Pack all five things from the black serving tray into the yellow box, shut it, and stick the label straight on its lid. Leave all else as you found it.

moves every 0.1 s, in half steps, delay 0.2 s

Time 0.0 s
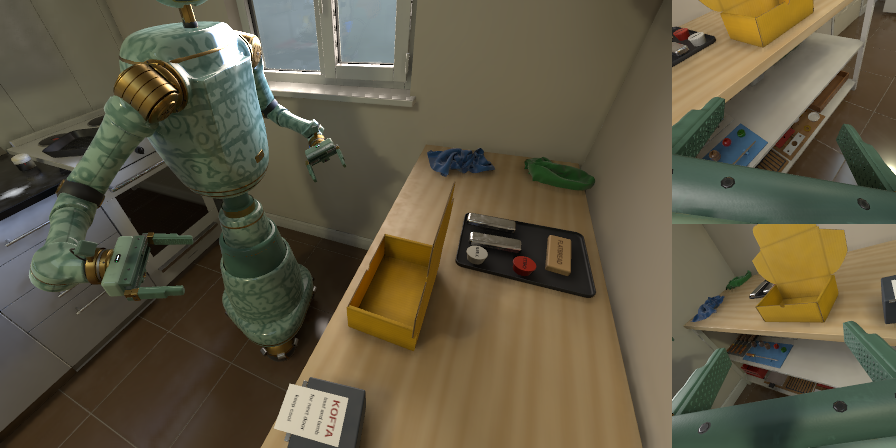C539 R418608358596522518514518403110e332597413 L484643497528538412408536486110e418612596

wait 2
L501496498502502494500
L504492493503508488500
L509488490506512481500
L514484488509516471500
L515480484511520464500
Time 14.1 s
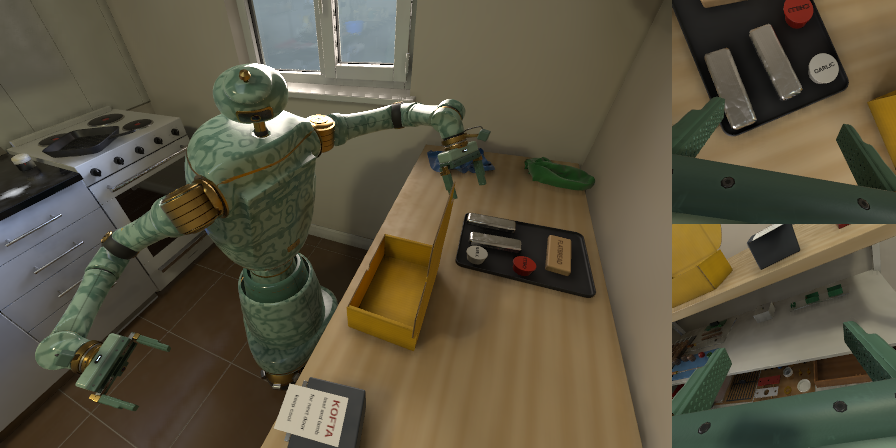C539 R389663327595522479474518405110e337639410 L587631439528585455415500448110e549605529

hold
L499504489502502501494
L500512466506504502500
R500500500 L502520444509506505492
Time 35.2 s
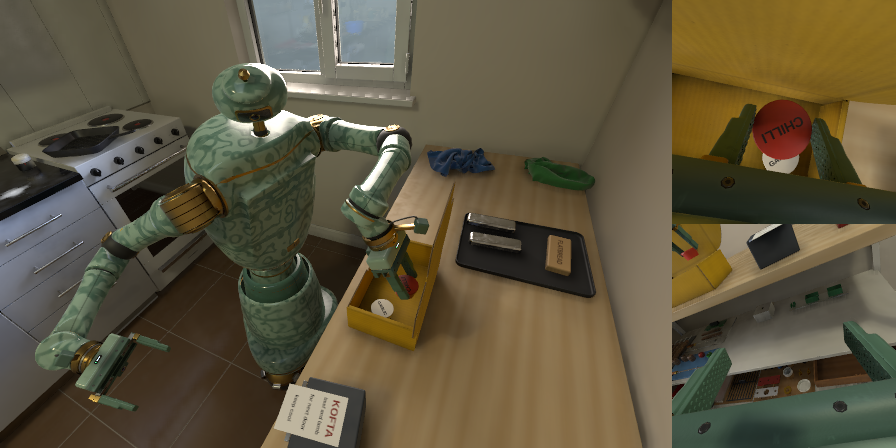C539 R389663327595522479474518405110e337639410 L531640359543588480457501410053e532591440

L507564498
L502558501
L501548502
L499538502
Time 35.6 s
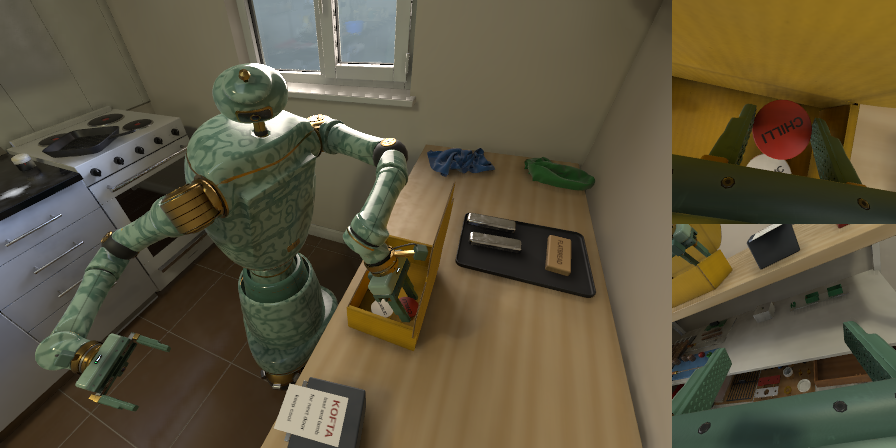C539 R389663327595522479474518405110e337640410 L532654356544587479457500410053e529598436

L499530502
L500520500e498504499
L500508500
L499502502
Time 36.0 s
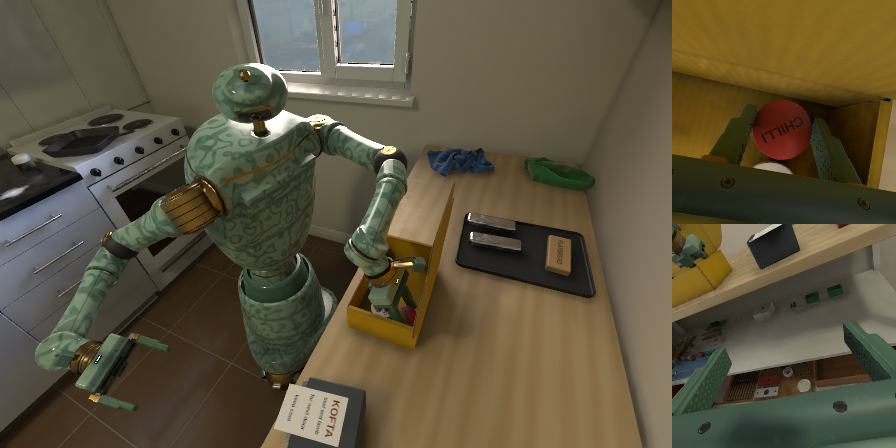C539 R389663327595522479474518405110e337640410 L532662356544587479457500410053e529603436

hold
hold
L499502502500500500510
L499502502500500500509
hold
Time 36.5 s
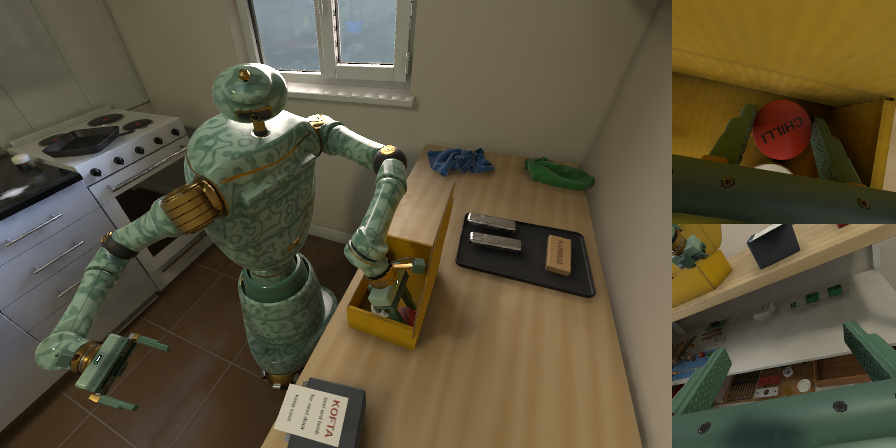C539 R389663327595522479475518405110e337640410 L532662356544587479457500410053e529603436

hold
L500482500
L500454500
L498424501
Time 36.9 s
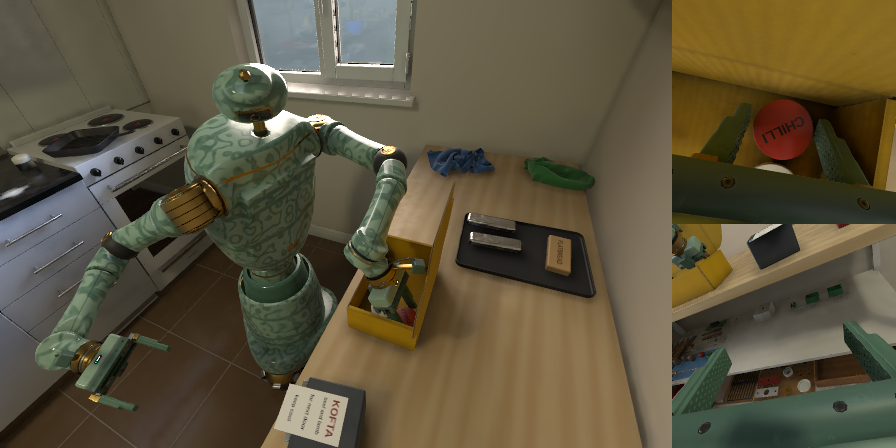C539 R389663327595522479475518405110e337640410 L532663356544587479457500410062e529603436

L496404505
L501408523
L513430554501500502500
L526460581503500505503
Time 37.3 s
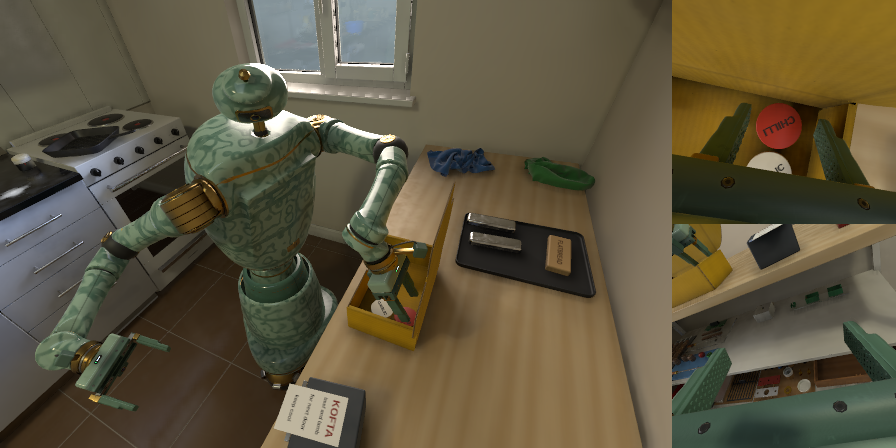C539 R389663327595522479475518405110e337640410 L532648356544587479457500410062e529594437

L534486598504500507500
L538500603504498507500
L538504605505498506500
L535504606505500506503
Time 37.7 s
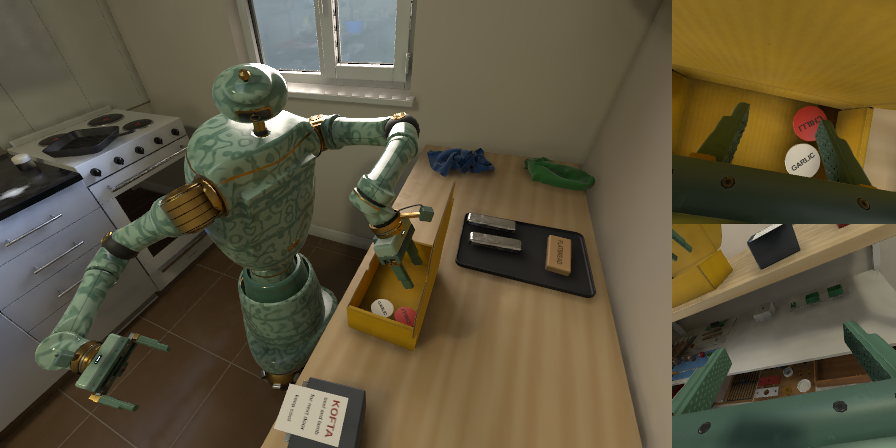C539 R389663327595522479475518405110e337640410 L537638371542589480457500410065e540586450

L535506606504500507500
L538506605504498507500
L540504604505498506500
L545504601503500505503
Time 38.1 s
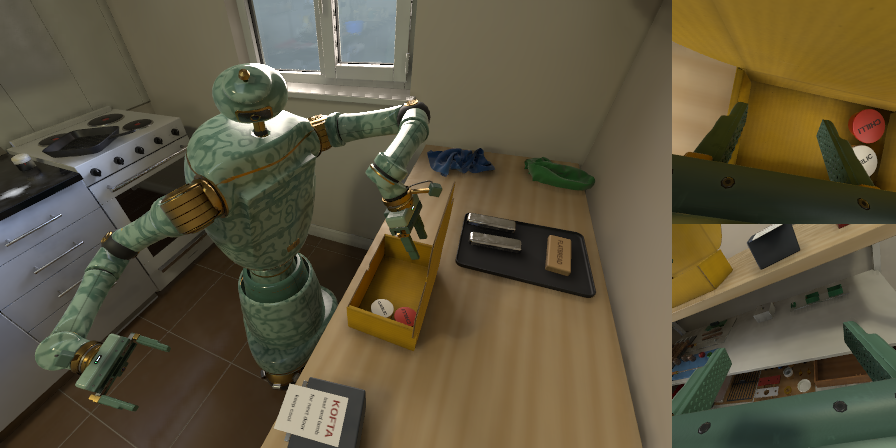C539 R389663327595522479475518405110e337640410 L544639394538591481457500410068e551585471

L555506596503500503500
L568508587
L578506575501498498500
L587506564497498495500
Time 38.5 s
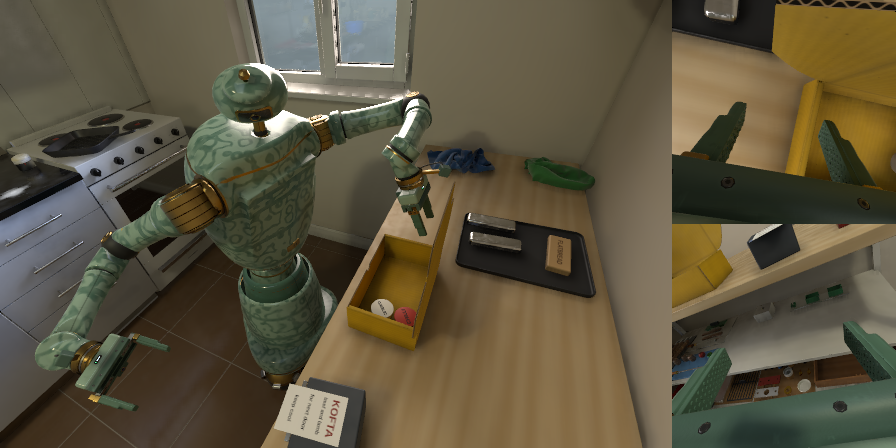C539 R389663327595522479475518405110e337640410 L554640415535592483457499410071e555587494

L597506552496500493500
L604506543497500491500
L604506537497500489500
L604506535495498488500
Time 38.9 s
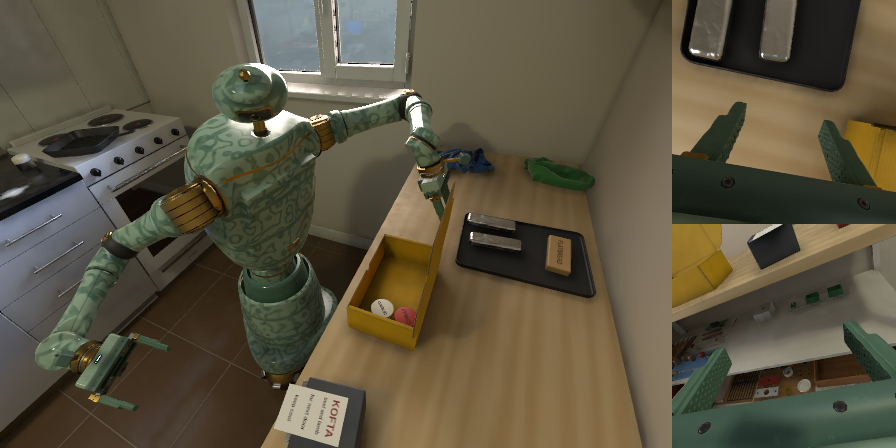C539 R389663327595522479475518405110e337640410 L573641429537591482457499410071e554591511

L606506536495498488500
L599506534495500488500
L587504530497500491500
L563502521498500493500
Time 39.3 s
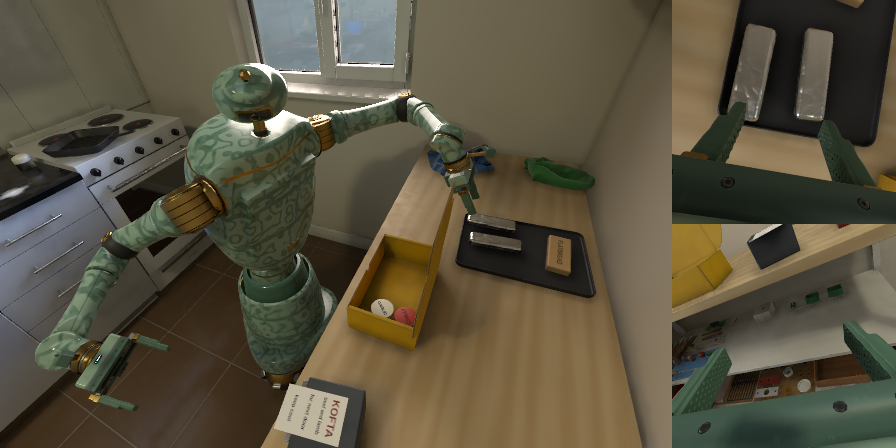C539 R389663327595522479475518405110e337640410 L596643437544587479457500409071e553595518

L529500509
hold
hold
hold
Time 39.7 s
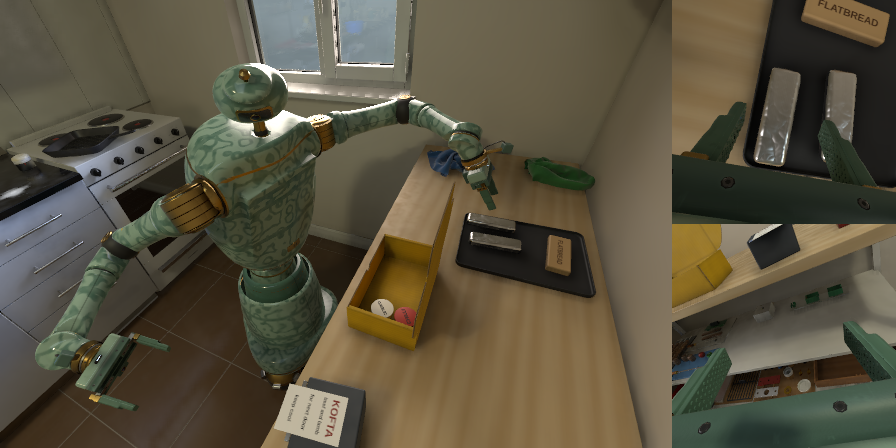C539 R389663327595522479475518405110e337640410 L609644441548585478457500410071e553597519

hold
hold
L499500498
hold
hold
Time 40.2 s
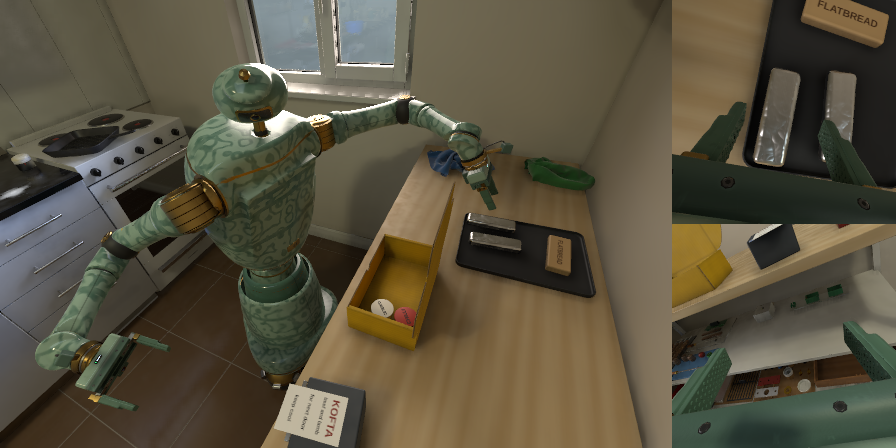C539 R389663327595522479475518405110e337640410 L609644441548585478457500410071e553597519

hold
L511520497500500500497
L521542492500500500496
L524550490498500499497
L519548491
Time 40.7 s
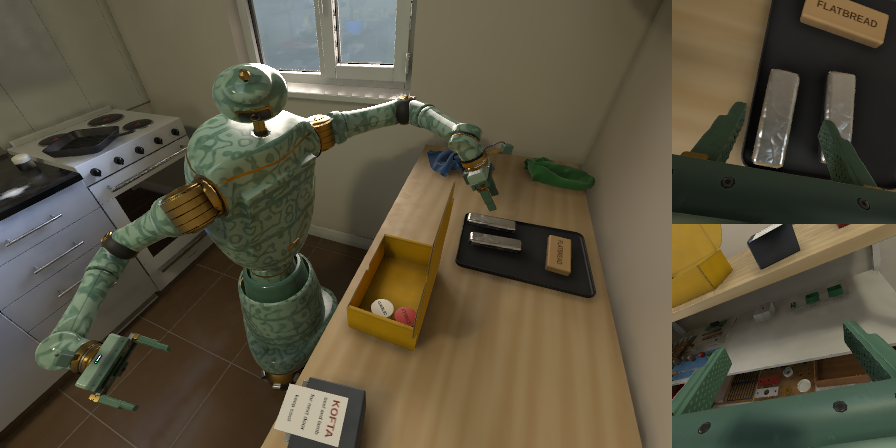C539 R389663327595522479475518405110e337639410 L610645441548585478457500410068e553598519

L514540494500500500497
L509536497
L507534498
L504530499
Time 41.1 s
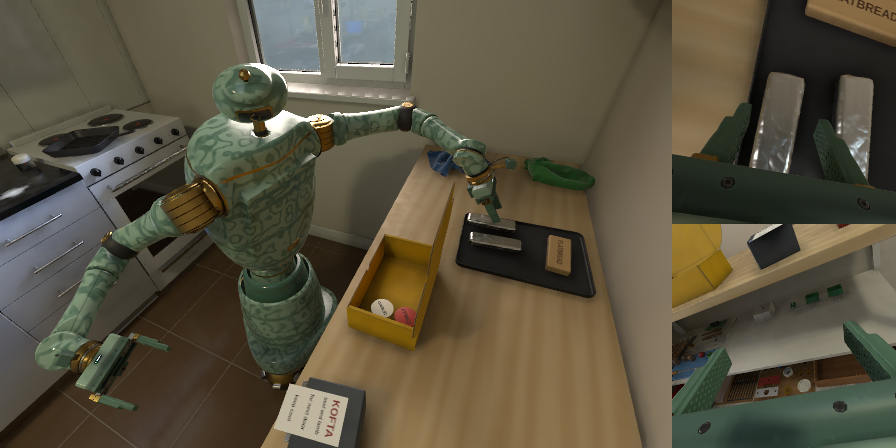C539 R389663327595522479475518405110e337640410 L614656439548585477457500410062e554603515

L502518501
L500504500
hold
L498498499500500500497
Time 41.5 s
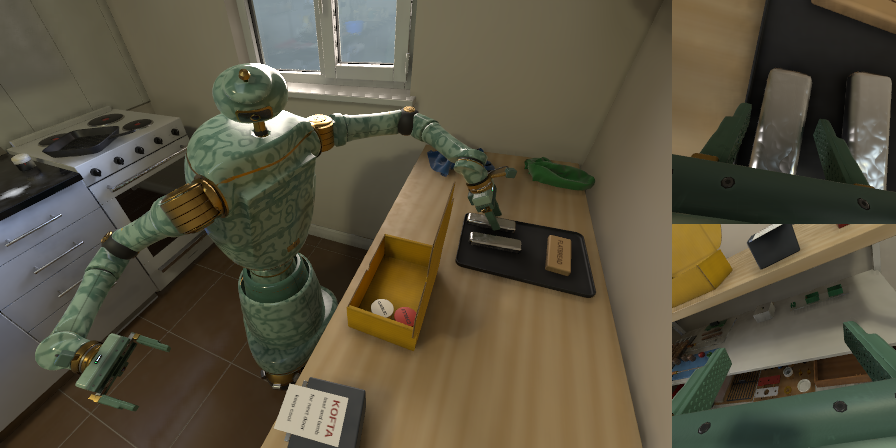C539 R389663327595522479475518405110e337640410 L616662438548585477457500410062e555605514

hold
hold
L499498502500500500497
hold
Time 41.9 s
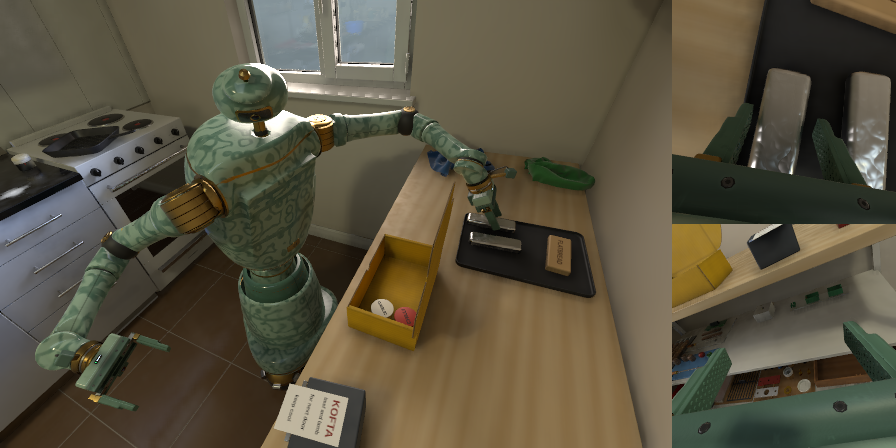C539 R389663327595522479475518405110e337640410 L615662438548585477457500410059e555605513

L500500500500500500497
L500500500
L500500500500500500497e500492500
hold
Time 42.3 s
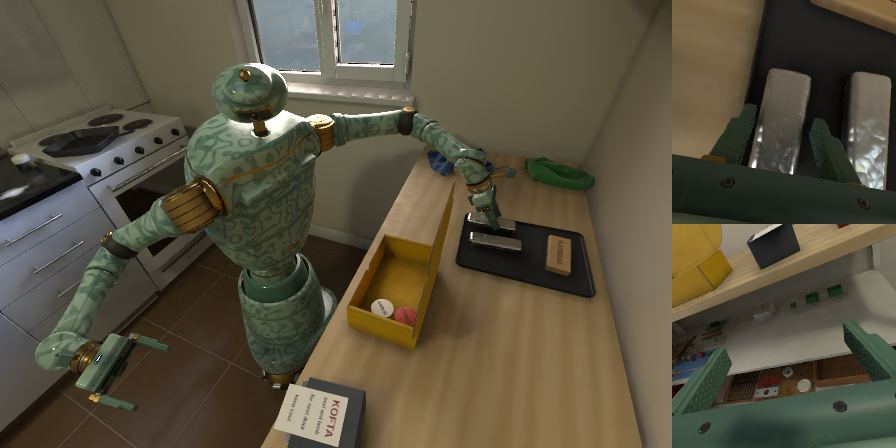C539 R389663327595522479475518405110e337640410 L615662438548585477457500410053e555605514

L500498500500500500497
hold
L500498500501500498497
hold
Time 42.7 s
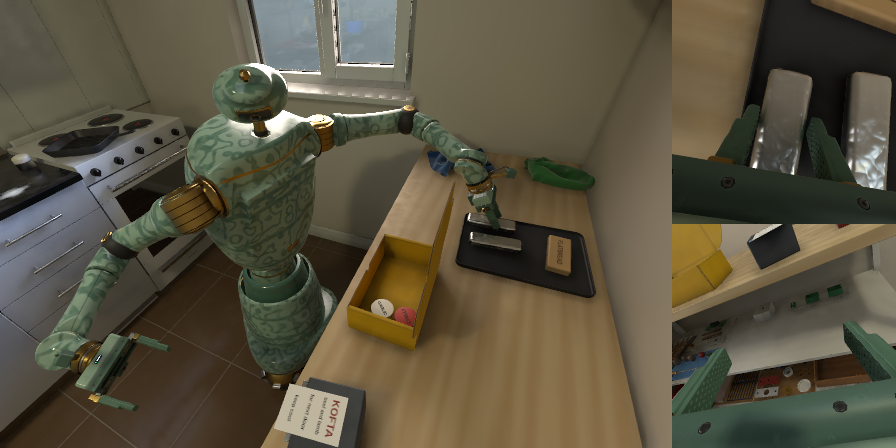C539 R389663327595522479475518405110e337640410 L616662438548585478457500410047e555604513

L498498499498500499497
hold
hold
L499496502
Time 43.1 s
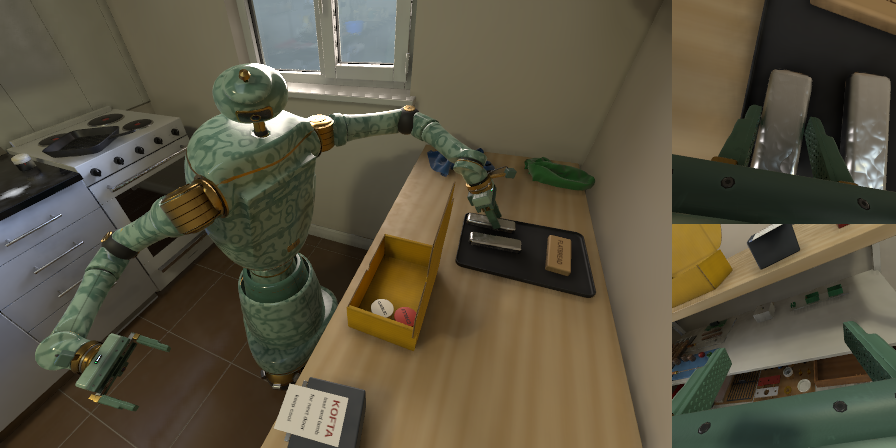C539 R389663327595522479475518405110e337640410 L616662438548585477457500410044e555604513

L499474502
L500452500
L498440499
L498442499
L500464500
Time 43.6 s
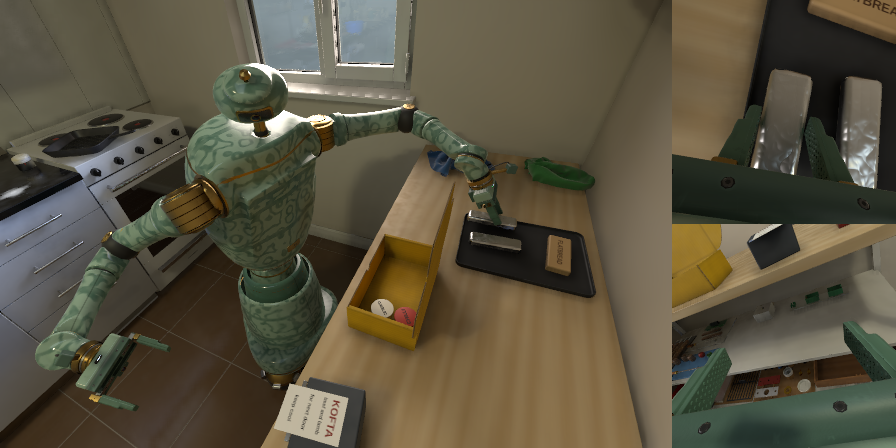C539 R389663327595522479475518405110e337640410 L616657438548585477457500410044e555603514

hold
hold
L467490499503500505500
L430480496504500507500
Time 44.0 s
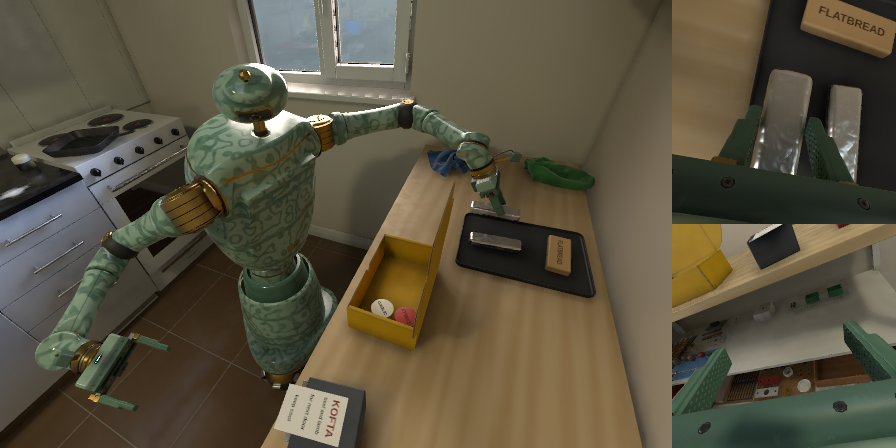C539 R389663327595522479475518405110e337640410 L616649438548585477457500410044e554600514

L410472494505500510500
L400470491507500512500
L395470489506500514500
L392470491506500514500
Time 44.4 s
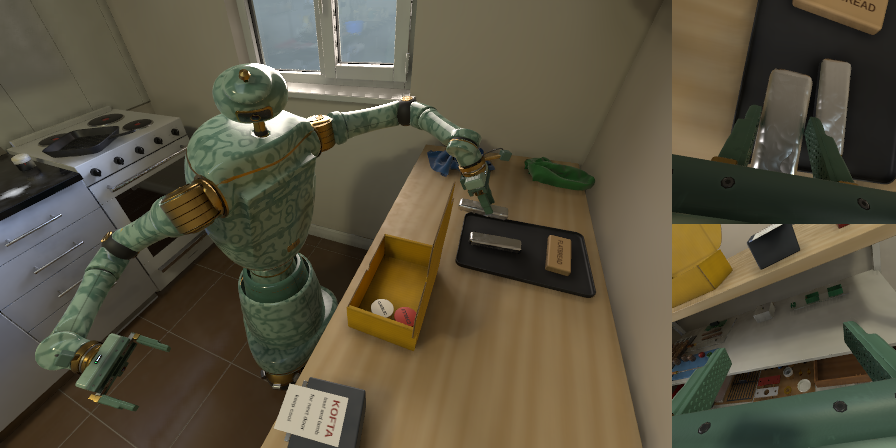C539 R389663327595522479475518405110e337640410 L604646437544587479457500410044e554597517

L392470491506500514500
L393470489506500514500e499466483
L396474479507500512500e502466473
L399476468505500510500
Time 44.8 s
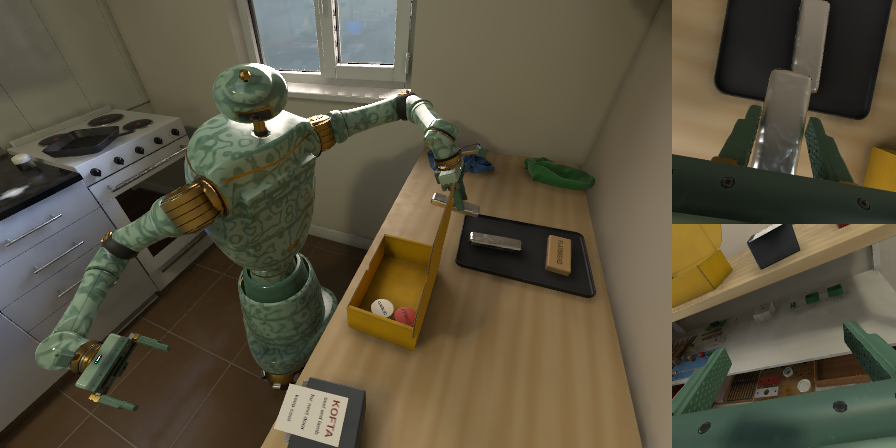C539 R389663327595522479475518405110e337640410 L581640435536592483457500410044e553592517

L406480451
L417484436500500500500
L430494421497502497500
L441498411496502493500
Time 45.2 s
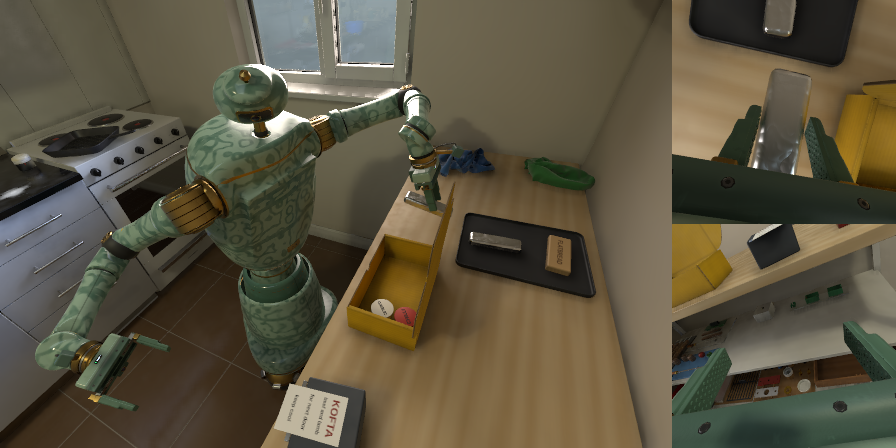C539 R389663327595522479474518405110e337640410 L560635429530594486458500409044e554586508

L451502406495500490500
L456502401493500489500
L456504401493500489500
L458504402493500488500
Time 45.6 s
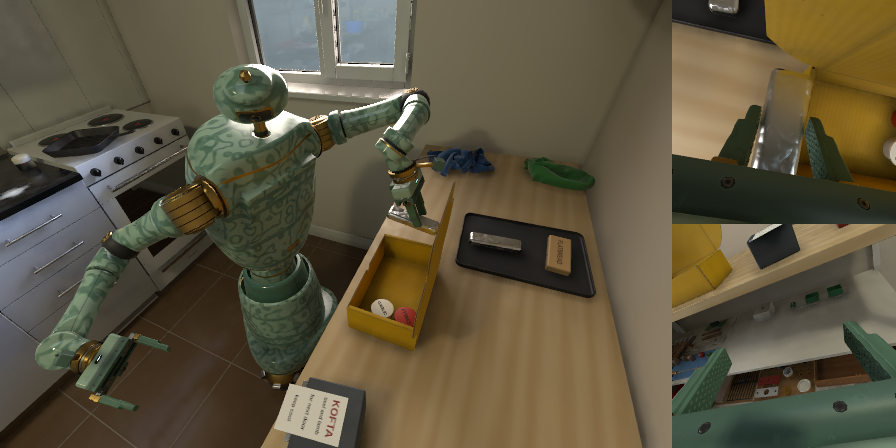C539 R389663327595522479474518405110e337640410 L547635410535592484457501410044e554583486

L458504402493500488500
L460506404493502488500
L469522416495502490500
L479542431494500492500
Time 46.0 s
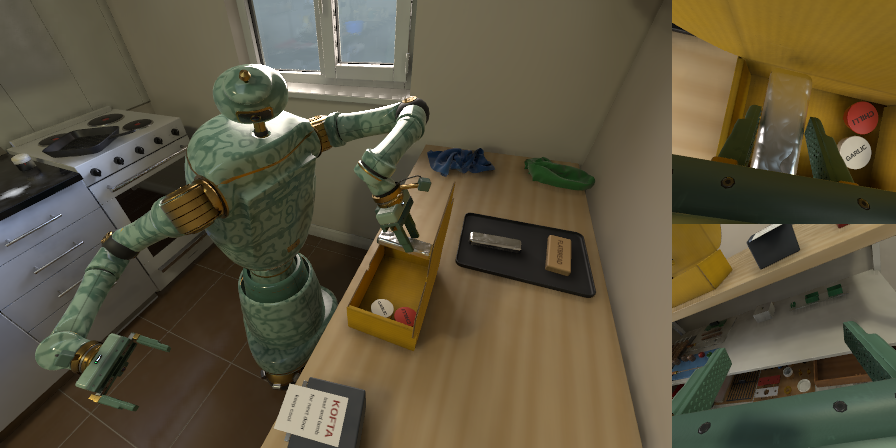C539 R389663327595522479474518405110e337640410 L538636389543588480458500409044e547582464

L493560460495500494500
L502566486
L505564497
L502558501e500528494
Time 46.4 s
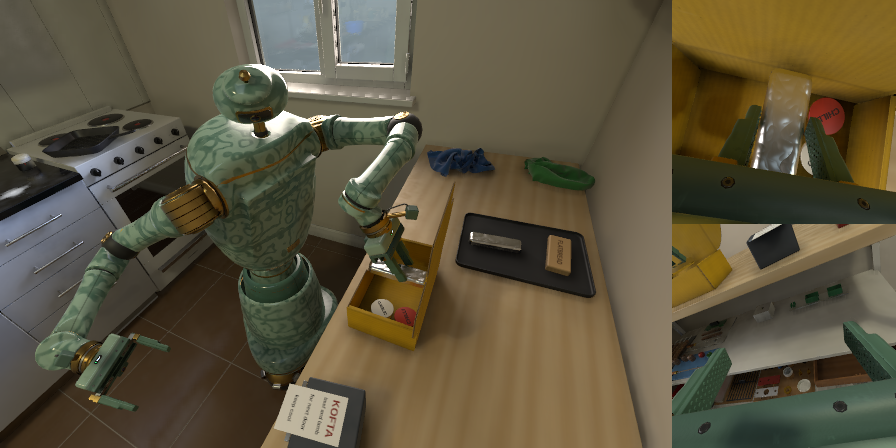C539 R389663327595522479474519405110e337640410 L533644374548585478457500410044e540588450

L500548500e497514495
L502538501e497512495
L504530499
L506524500
